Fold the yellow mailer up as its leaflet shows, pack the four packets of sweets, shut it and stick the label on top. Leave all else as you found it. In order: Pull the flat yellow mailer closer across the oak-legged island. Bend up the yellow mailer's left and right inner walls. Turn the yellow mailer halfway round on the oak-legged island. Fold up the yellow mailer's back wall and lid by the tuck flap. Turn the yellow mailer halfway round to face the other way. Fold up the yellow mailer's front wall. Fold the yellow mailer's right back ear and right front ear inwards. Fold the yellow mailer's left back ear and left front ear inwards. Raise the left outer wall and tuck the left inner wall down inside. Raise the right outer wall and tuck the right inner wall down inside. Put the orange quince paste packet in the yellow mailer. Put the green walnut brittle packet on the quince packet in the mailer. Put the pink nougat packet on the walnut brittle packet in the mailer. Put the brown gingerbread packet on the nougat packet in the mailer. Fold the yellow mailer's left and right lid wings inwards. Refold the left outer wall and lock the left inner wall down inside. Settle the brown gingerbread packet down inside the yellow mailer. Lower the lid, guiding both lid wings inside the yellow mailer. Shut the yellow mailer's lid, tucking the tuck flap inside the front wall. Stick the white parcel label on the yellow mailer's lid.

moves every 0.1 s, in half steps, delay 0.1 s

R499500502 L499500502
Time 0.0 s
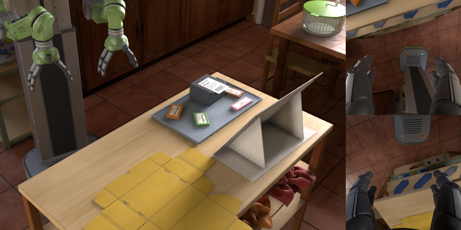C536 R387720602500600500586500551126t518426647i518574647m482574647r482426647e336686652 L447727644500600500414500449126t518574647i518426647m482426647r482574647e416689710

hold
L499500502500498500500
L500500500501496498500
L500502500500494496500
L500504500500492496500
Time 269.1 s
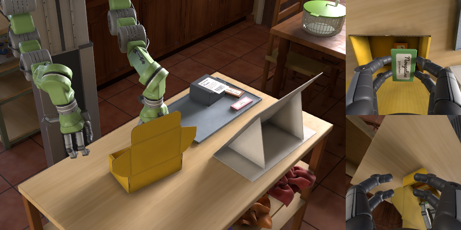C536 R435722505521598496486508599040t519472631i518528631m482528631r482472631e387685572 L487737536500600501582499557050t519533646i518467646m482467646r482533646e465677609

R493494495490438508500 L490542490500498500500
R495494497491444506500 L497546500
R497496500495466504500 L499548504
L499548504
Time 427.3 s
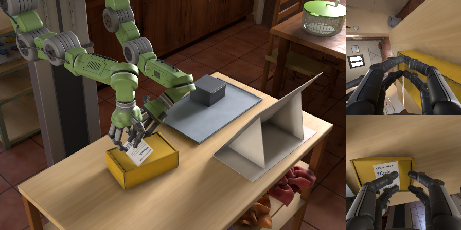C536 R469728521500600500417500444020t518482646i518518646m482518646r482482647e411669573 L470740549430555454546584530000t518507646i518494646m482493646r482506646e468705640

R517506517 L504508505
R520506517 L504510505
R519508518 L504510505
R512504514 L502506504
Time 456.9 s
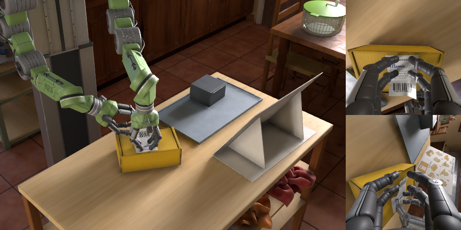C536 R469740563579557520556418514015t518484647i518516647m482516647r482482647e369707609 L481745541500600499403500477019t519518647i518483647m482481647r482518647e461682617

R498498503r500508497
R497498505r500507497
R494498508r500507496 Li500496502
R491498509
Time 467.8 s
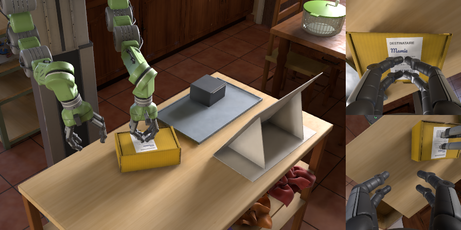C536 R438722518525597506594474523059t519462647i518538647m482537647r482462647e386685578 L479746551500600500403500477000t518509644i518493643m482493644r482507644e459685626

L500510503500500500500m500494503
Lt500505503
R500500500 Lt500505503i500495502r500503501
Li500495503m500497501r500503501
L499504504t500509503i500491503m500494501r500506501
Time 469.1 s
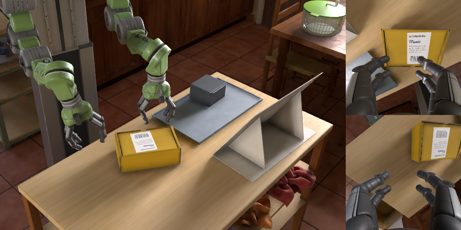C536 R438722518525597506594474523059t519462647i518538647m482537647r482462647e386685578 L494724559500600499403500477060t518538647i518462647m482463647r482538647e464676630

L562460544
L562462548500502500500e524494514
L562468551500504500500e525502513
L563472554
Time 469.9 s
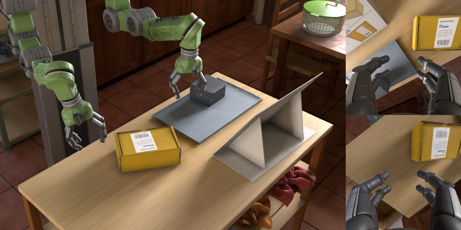C536 R438722518525597506594474523059t519462647i518538647m482537647r482462647e386685578 L519712578500600500402500480060t518538647i518462647m482462647r482538647e473671637

hold
hold
hold
hold
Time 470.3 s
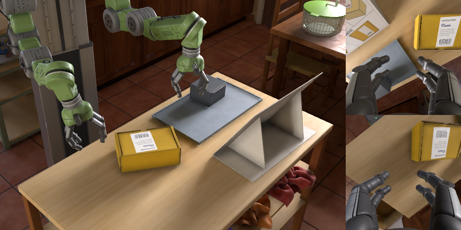C536 R438722518525597506594474523059t519462647i518538647m482537647r482462647e386685578 L519712578500600500402500480060t518538647i518462647m482462647r482538647e473671637

hold
hold
hold
hold
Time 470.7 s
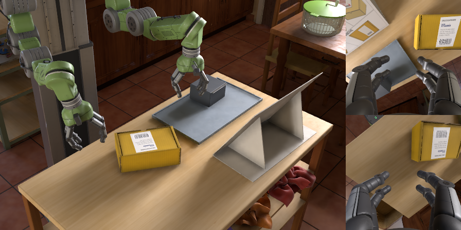C536 R438722518525597506594474523059t519462647i518538647m482537647r482462647e386685578 L519712578500600500402500480060t518538647i518462647m482462647r482538647e473671637

hold
hold
hold
hold
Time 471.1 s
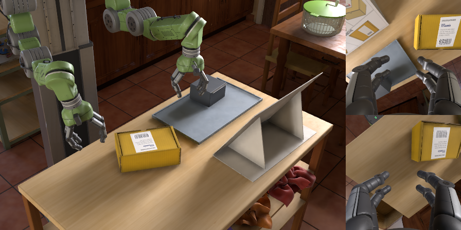C536 R438722518525597506594474523059t519462647i518538647m482537647r482462647e386685578 L519712578500600500402500480060t518538647i518462647m482462647r482538647e473671637

done
